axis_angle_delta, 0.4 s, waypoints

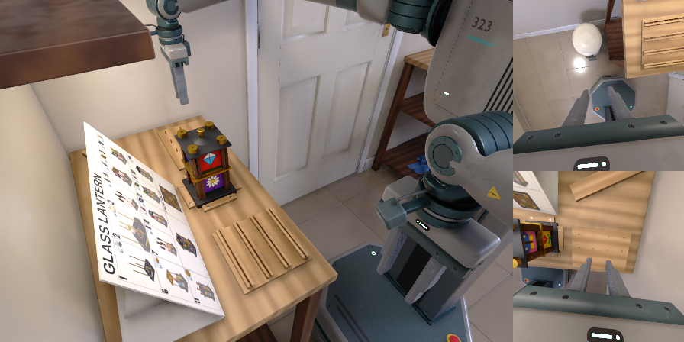R 544 -603 182, 0 1 -100, 0 -100 -1, 34. L 407 140 179, 0 0 -100, 6 -100 0, 46. Base. Camera 719 265 630, -33 -67 -66, -90 45 -1

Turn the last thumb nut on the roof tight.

right position: 0.5 -4.0 -1.4; rotation: -0.14 -0.05 0.99 4.0
left position: 0.0 0.1 -0.1
base: 0.0 0.0 0.0
